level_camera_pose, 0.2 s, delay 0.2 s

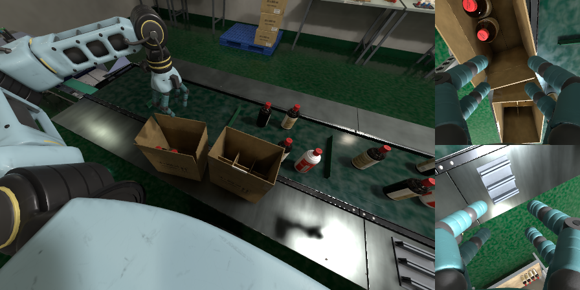R 727 375 9, 25 94 -25, 67 -35 -66, 44, tips 19 -30 131, 19 30 131, -19 30 131, -19 -30 131. L -148 342 390, 0 100 0, 54 0 84, 44, tips 19 30 131, 19 -30 131, -19 -30 131, -19 30 131. Base. Head 25 56. Camera 1483, 0 83 56, 100 0 0
R682594252525594475567465434044t500500500i500500500m500500500r500500500 L463585347500600500554500584044t500500500i500500500m500500500r500500500 B500500500 E500500

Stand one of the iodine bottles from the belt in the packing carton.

R684595252524594475567465434044t500499500r500499500 L465585347500600500554500584043 B537420599
